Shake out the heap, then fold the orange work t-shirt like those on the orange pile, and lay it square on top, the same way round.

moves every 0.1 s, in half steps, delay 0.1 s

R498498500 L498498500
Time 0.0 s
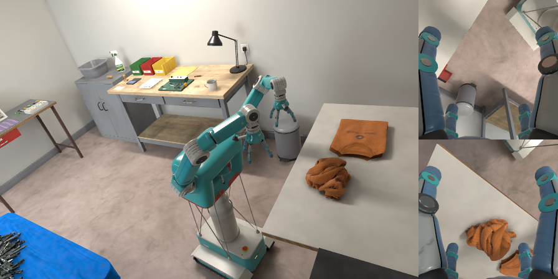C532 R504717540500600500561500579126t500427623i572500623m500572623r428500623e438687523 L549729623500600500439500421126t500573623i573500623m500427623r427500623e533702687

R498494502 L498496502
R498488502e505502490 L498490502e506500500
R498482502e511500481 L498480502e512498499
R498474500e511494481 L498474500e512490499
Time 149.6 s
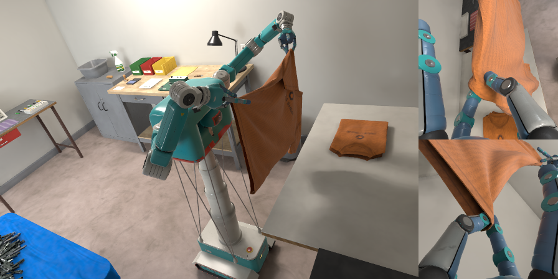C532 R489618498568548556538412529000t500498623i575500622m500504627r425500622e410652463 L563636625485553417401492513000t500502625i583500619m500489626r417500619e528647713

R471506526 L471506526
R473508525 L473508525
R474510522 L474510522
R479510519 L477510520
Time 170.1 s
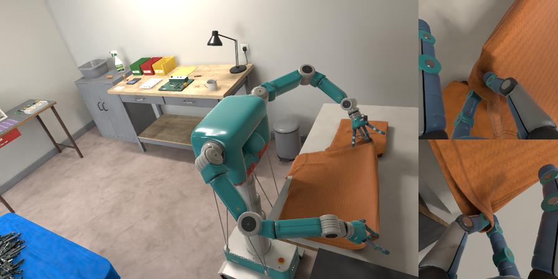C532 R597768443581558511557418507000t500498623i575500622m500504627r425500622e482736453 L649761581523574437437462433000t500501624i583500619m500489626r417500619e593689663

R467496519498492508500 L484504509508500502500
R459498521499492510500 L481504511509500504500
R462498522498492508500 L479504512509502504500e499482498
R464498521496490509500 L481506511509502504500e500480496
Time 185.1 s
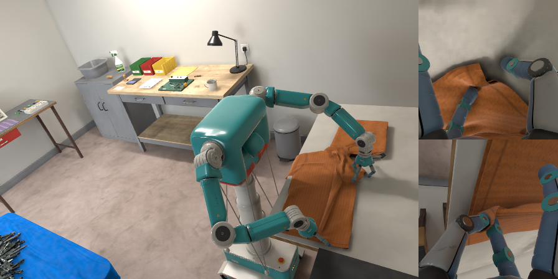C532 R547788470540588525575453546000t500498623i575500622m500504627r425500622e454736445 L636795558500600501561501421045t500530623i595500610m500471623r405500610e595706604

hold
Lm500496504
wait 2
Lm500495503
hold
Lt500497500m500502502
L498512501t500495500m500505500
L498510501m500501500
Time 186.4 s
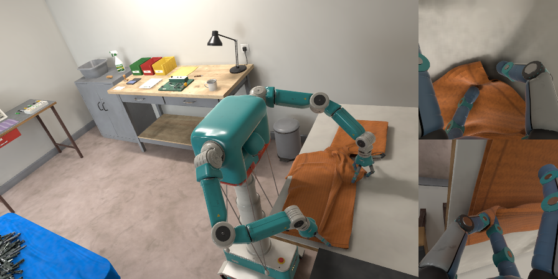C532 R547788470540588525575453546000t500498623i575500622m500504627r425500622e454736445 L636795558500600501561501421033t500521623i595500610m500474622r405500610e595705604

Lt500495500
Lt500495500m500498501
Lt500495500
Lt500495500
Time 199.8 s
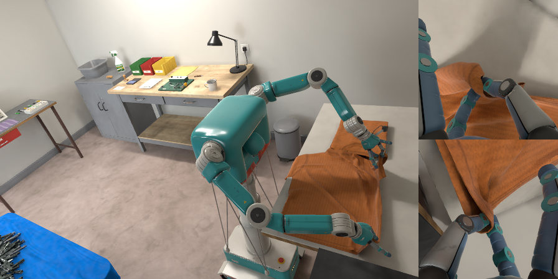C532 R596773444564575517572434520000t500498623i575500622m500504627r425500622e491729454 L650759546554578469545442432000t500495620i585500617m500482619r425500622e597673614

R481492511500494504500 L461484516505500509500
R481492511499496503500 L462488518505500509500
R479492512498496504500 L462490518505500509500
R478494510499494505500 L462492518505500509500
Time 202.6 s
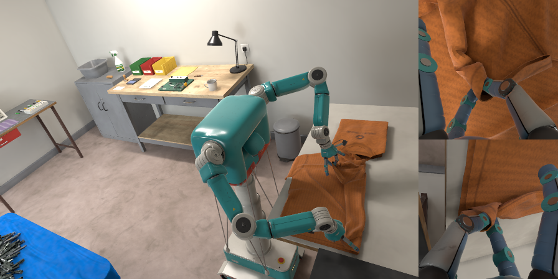C532 R570784458540589523577454544000t500498623i575500622m500504627r425500622e476733448 L603784568529594484558469425000t500494620i585500617m500481619r425500622e599681624

R490514506498496504500 L487538505500500504500e502530487
R490516506498496504500 L489534504500500504500
L493520504
R497500502
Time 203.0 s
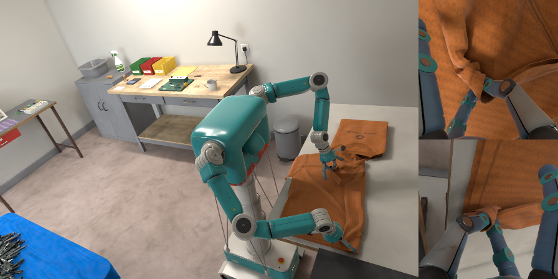C532 R568787458537590523577456547000t500498623i575500622m500504627r425500622e476734448 L601791569527595484559471424000t500494620i585500617m500481619r425500622e600686622

L498498501
hold
hold
hold
R500498500
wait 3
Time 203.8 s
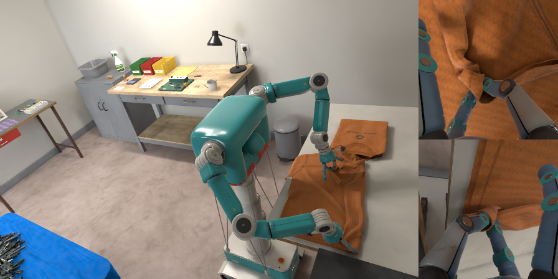C532 R568787459537590523577456547000t500498623i575500622m500504627r425500622e476734448 L601791569527595484559471424000t500494620i585500617m500481619r425500622e600686622

hold
hold
hold
hold
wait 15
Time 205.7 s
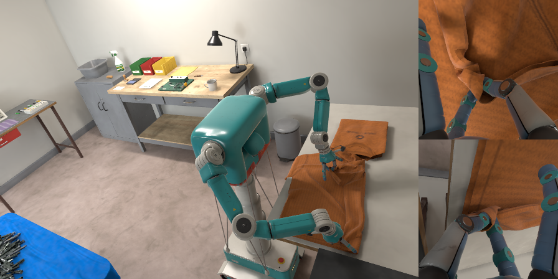C532 R568787459537590523577456547000t500498623i575500622m500504627r425500622e476734448 L601791569527595484559471424000t500494620i585500617m500481619r425500622e600686622

hold
hold
hold
hold
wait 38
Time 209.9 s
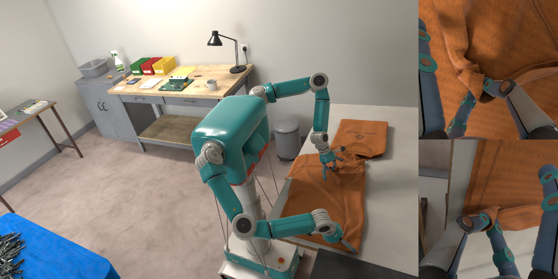C532 R568787459537590523577456547000t500498623i575500622m500504627r425500622e476734448 L601791569527595484559471424000t500494620i585500617m500482619r425500622e600686622

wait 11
R490498503 L495498503
R483500507 L491500505
R481500507 L490500506
R481500507 L490500506
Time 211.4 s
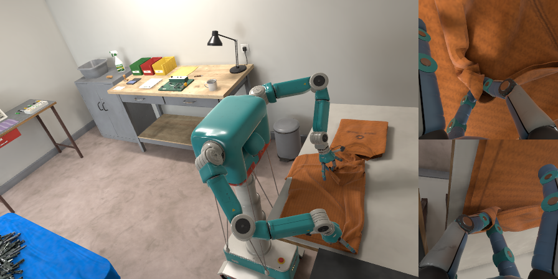C532 R567788459537590523577456547000t500498623i575500622m500504627r425500622e474734448 L600791569527595484559471424000t500494620i585500617m500482619r425500622e600686622

R481500507 L491502505
R483500507 L490502503
R487500505
L497498502
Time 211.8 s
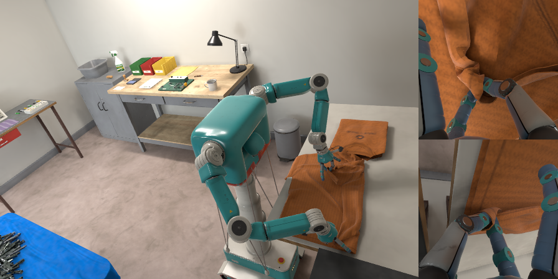C532 R563788461537590523577456547000t500498623i575500622m500504627r425500622e470735447 L598792570527595484559471424000t500494620i585500617m500482619r425500622e600688623

hold
hold
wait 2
L497498502
hold
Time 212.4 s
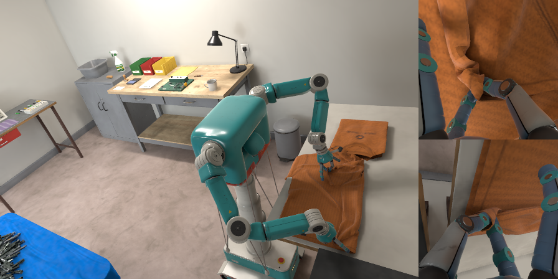C532 R563788461537590523577456547000t500498623i575500622m500504627r425500622e470735447 L598792571527595484559471424000t500494620i585500617m500482619r425500622e600688623

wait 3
Rt500528476i501500500m500453456r499500500 Lt500480481m500531479r498500499
Rt500514487i508500496m500469475r492500496 Lt500494492i504500497m500522489r491500496
Rt500492499i512500494m500493491r484500491 Lt500515502i505500496m500506500r484500491
Rt500484501i515500491m500517498r485500490 Lt500521503i509500492m500497504r485500491
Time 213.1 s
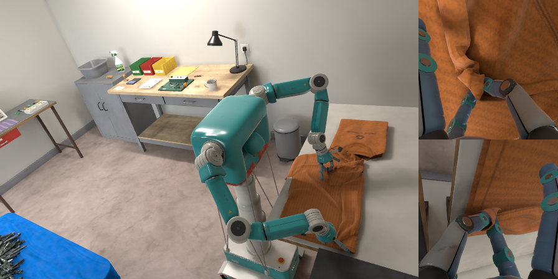C532 R563788461537590523577456547000t500497622i579500620m500504627r420500620e470735447 L598792571527595484559471424000t500497620i587500616m500484619r420500620e600688623

Rt500482501i511500492m500522498r487500490 Lt500525503i509500493m500493504r487500490
Rt500485500i508500494m500520497 Lt500516502
Rt500495500i506500495m500508499 Lt500507501m500497501
Rt500500501m500501500 Lt500500501
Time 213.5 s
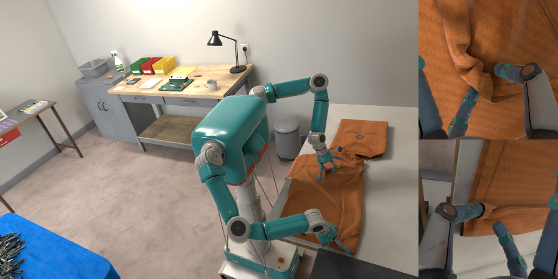C532 R563788461537590523577456547030t500478623i593500611m500521622r408500613e470735447 L598792571527595484559471424029t500522623i596500609m500479623r405500610e600688623

Rm500498501 Lt500499500
Rt500502500i501500499
hold
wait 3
R497494502 L497494502
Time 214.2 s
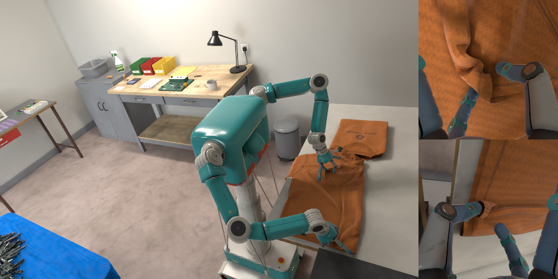C532 R563788461537590523577456547027t500480623i595500610m500520623r408500612e470735447 L598792571527595484559471424029t500521623i597500608m500479623r404500608e600688623

R491486501 L493488504
R484476500 L488480507
R478468501 L484474509
R476462502 L483468510503500501500
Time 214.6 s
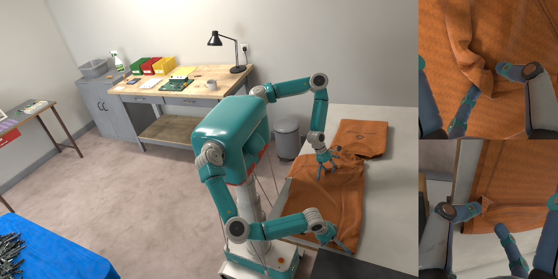C532 R560785461537590523577456547027t500480623i595500610m500520623r408500612e467733445 L596790572527595484559471424029t500521623i597500608m500479623r404500608e600686625

R476462502 L484464512504500502500e497466502
R475464501 L486464513503500505500
R473462502e478476483 L489462513504500507500
R473458504 L490458515504502507500
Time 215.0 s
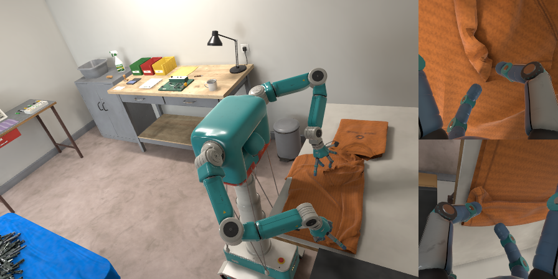C532 R555778461537590523577456547027t500480623i595500610m500520623r408500612e462729442 L593783574524596486560474424029t500521623i597500608m500479623r404500608e599678627

R471456503 L491452517503502505500
R470458504 L491450519504500507500
R470454504 L494448522504500507500e486450524
R468452505 L494444522504500507500e484448528
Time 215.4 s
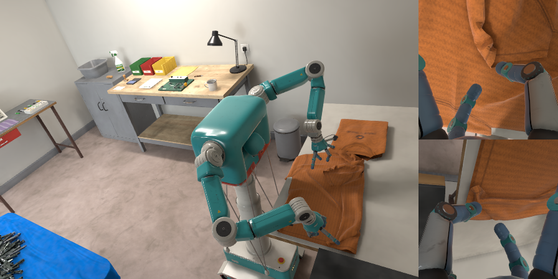C532 R549769462537590523577456547027t500480623i595500610m500520623r408500612e456724439 L591773578519598489560479423029t500521623i597500608m500479623r404500608e597668632

R465450504 L494440522504500507500e484460540
R470458504 L496448521e488478547
R483476503 L500470512501500502500e494492529
Le500502507
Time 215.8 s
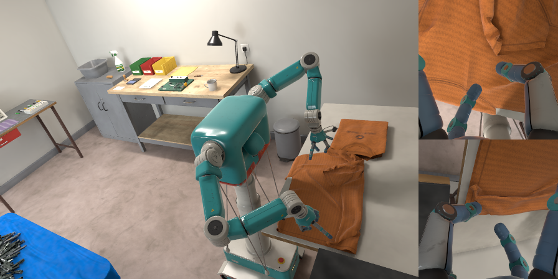C532 R543760462538590523577456547027t500480623i595500610m500520623r408500612e451720437 L590762582515598491561483423029t500521623i597500608m500479623r404500608e594662640

hold
hold
hold
hold
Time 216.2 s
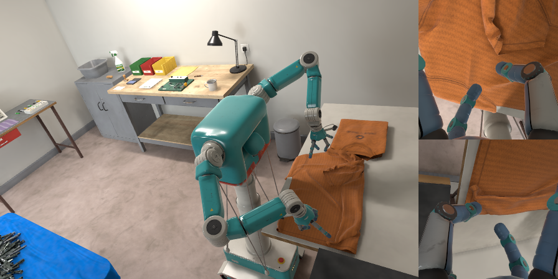C532 R543760462537590523577456547027t500480623i595500610m500520623r408500612e451720437 L590762582515598491561484423029t500521623i597500608m500479623r404500608e594663640

B495500500
L498498501 B484500500
B471500500
B459500500
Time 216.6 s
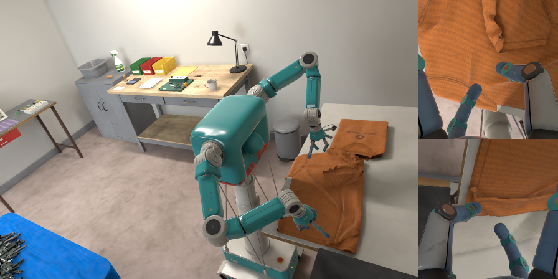C532 R541760463537590523577456547027t500480623i595500610m500520623r408500612e449720439 L588763583515599491561484422029t500521623i597500608m500479623r404500608e592663642

B450500500
B443500500
B439500500
B438500500
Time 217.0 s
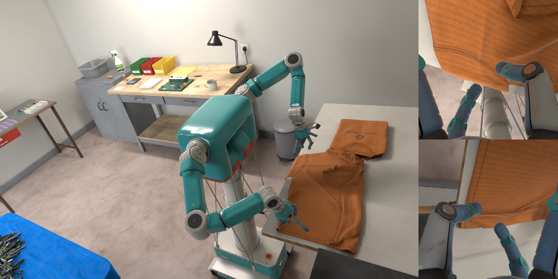C532 R519760476537590523577456547027t500480623i595500610m500520623r408500612e425720453 L566762596515598491561484422029t500521623i597500608m500479623r404500608e568663656

B441500500
B446500500
B455500500
B465500500
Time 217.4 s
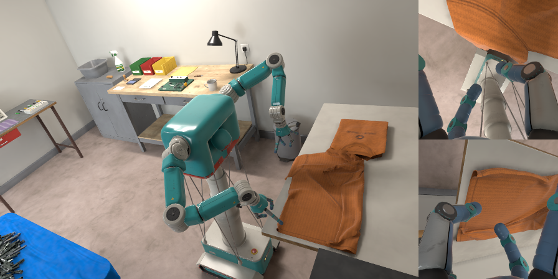C532 R498759489538590523577456547027t500480623i595500610m500520623r408500612e405720465 L545762609515598491561483423029t500521623i597500608m500479623r404500608e548663667

B479500500
hold
hold
hold
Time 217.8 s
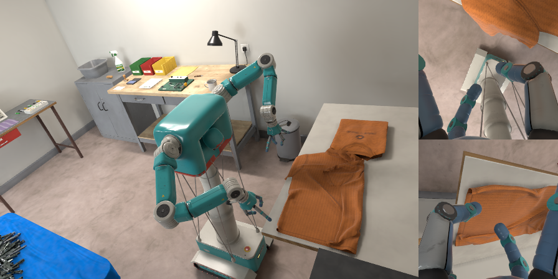C532 R491760492538590523577456547027t500480623i595500610m500520623r408500612e400720467 L539762612515598491561483423029t500521623i597500608m500479623r404500608e544663670

hold
hold
hold
B500500500
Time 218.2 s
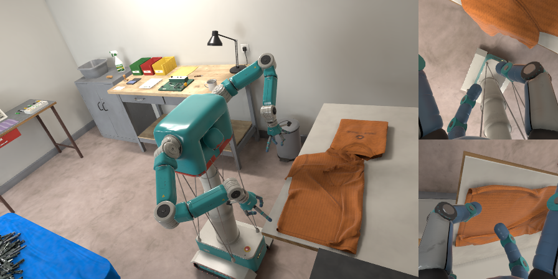C532 R491760493537590523577456547027t500480623i595500610m500520623r408500612e400720467 L539762612515598491561483423029t500521623i597500608m500479623r404500608e544663670

E500489
E500466
E500442
E500433
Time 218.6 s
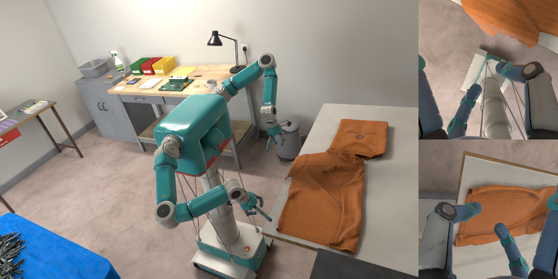C532 R491760493537590523577456547027t500480623i595500610m500520623r408500612e400720467 L539762612515598491561483423029t500521623i597500608m500479623r404500608e544663670

E500447
hold
hold
hold
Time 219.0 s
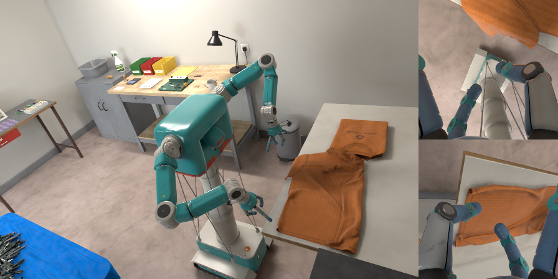C532 R491760492537590523577456547027t500480623i595500610m500520623r408500612e400720467 L539762612515598491561484422029t500521623i597500608m500479623r404500608e544663670

hold
hold
hold
hold
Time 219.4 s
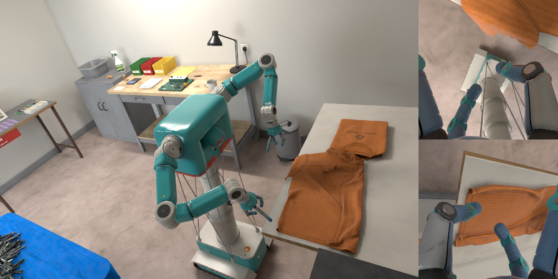C532 R492760492537590523577456547027t500480623i595500610m500520623r408500612e400720467 L539762612515598491561484422029t500521623i597500608m500479623r404500608e544663670

R498504501 L498504501e506526518
R498518501e500522500 L498518501e511570535
R498534501e501540502 L499534503e512602544
R501544502e501550502 L501544502e510614541
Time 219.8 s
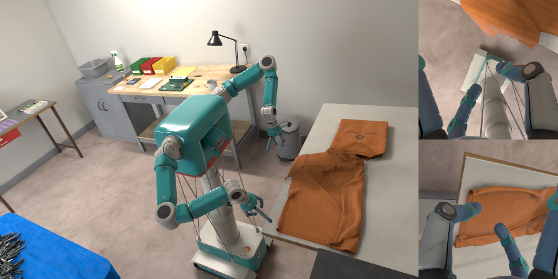C532 R491763492537590523577456547027t500480623i595500610m500520623r408500612e400724467 L539765612515598491561484422029t500521623i597500608m500479623r404500608e546676676

R500552500e501552502 L500550500e509614534
R498546501e500548500 L501546502e505600527
R498542501e500546500 L499542503e502594522
R498538501e500544500 L498538501e500592521
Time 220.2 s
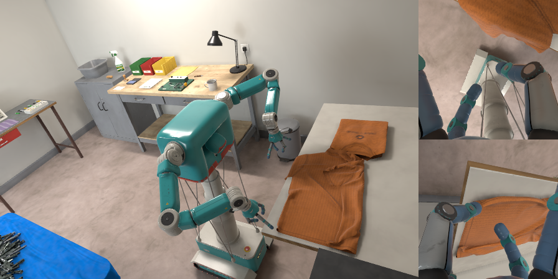C532 R492773493537590523577456547027t500480623i595500610m500520623r408500612e400733468 L539775612515599491561484422029t500521623i597500608m500479623r404500608e547693681

R498530501e502540499 L500530500e499586519
R498516501e502530496 L500516500e497574518
R500502500 L498504501500498500500e498546513
Le499522505
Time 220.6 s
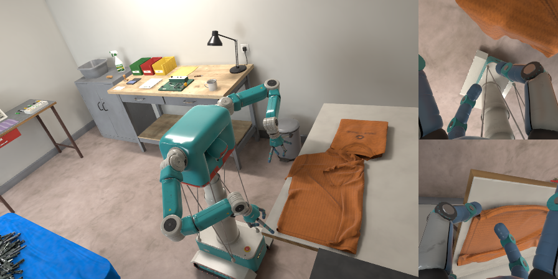C532 R491780493537590523577456547027t500480623i595500610m500520623r408500612e401741467 L539782612515599491561484422029t500521623i597500608m500479623r404500608e546714686

hold
L498500501
hold
Le502486499
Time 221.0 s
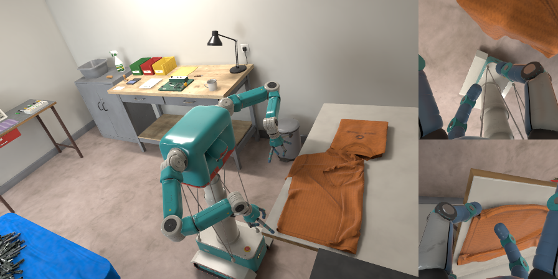C532 R492780492537590523577456547027t500480623i595500610m500520623r408500612e401741467 L539782612515598491561484423029t500521623i597500608m500479623r404500608e546714686

Le503468494
Re500500500 Le503462489
Le502458487
Le502458487
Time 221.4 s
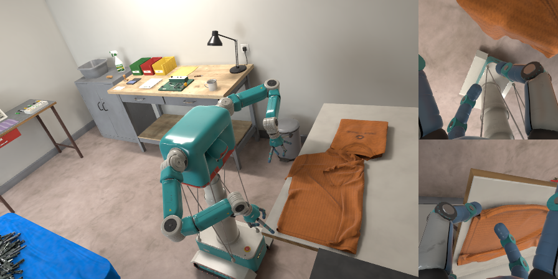C532 R492780493537590523577456547027t500480623i595500610m500520623r408500612e401741467 L539782612515598491561484423029t500521623i597500608m500479623r404500608e547707684

L499498498e502460483
R498498501500502500500t500494500m500506500 L498498504497502499500t500506500m500494500e498464492
R503496501499506503500t500491500m500508500 L498498513493508500500t500509500m500491500e492478521
R505496501500510504500 L497498523488514500500e484494544
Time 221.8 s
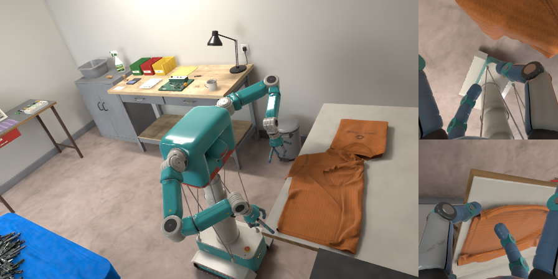C532 R492780492538590523577456546029t500479623i595500610m500521623r408500612e401741467 L539782612515598490561483423031t500523623i597500608m500478623r404500608e547700682

R508496502499510505500 L497500527486516499500m500495500e479498552
R510496501499510505500t500499500m500502500 L499500526485516497500
R507496500500512504500 L500502523487516498500
R508498502500512504500 L500504523487516498500
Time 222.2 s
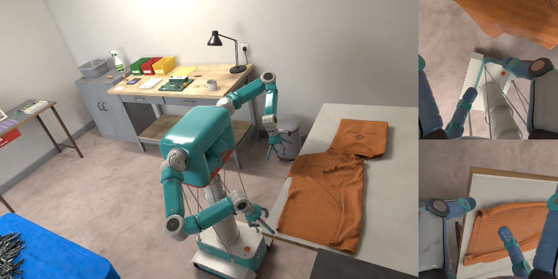C532 R494780492535592519583460540043t500471623i595500610m500528623r408500612e405741467 L539783618514597478551474418046t500530623i597500608m500470623r404500608e542699694

R508496502499510505500 L500504523486514499500
R507496500499510505500 L500506523486514499500
R507496500500512504500 L502506520486516499500
R508496502500512504500 L502506520486516499500
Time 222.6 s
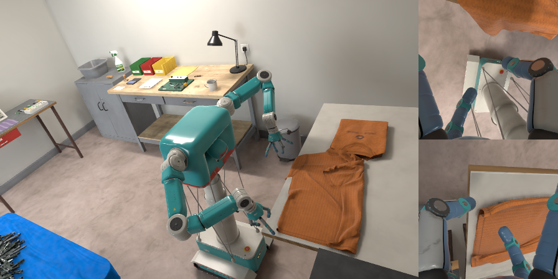C532 R495779492533593516587463533044t500471623i595500610m500528623r408500612e408741468 L539784622511594466541465416047t500530623i597500608m500470623r404500608e536699704

R508496502499510505500 L504506519486514499500
R507496500499510505500 L503508517486514499500
R507496500500512504500 L502508515486514499500
R508498502500512504500 L502508515487516498500
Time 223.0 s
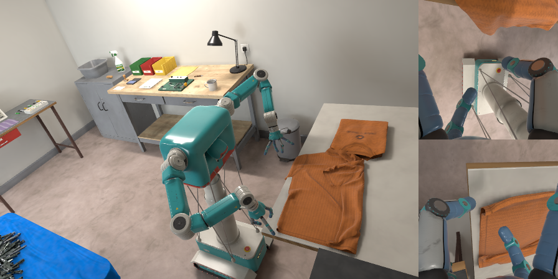C532 R497779493531594513591467526044t500471623i595500610m500528623r408500612e412741468 L539786625507589456531456416047t500530623i597500608m500470623r404500608e531699710

R508498502499510505500 L504510514486516499500
R509496499500510507500 L503512512486516499500
R509496499501512506500 L503510512486516499500
R508496502500512504500 L503510510485516495500
